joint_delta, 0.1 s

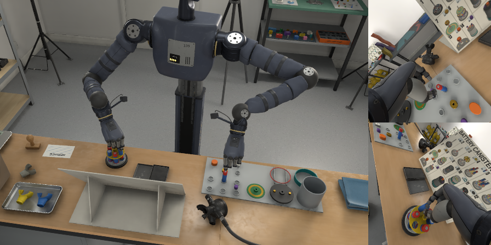R joints 26 39 -29 111 57 -75 -11, 494 -164 101, -2 1 -100, 65 76 0, 4, tips 16 33 124, 16 60 126, 7 45 63, -10 43 56, -22 42 51. L joints 67 75 -89 125 39 -57 66, 471 300 116, 0 0 -100, -100 0 0, 16, tips 15 -25 124, 16 -68 125, 7 -43 74, -10 -40 66, -22 -39 60. Torso joints 829. Base. Camera 1375 335 1112, -73 -18 -66, -26 96 3

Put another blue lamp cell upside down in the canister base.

R496499498496497506496496t502516495i503483494m500500501r500500500l500500500 L500500500500500500500501t500500500i500500500m500500499r500500500l501500500 B500500500
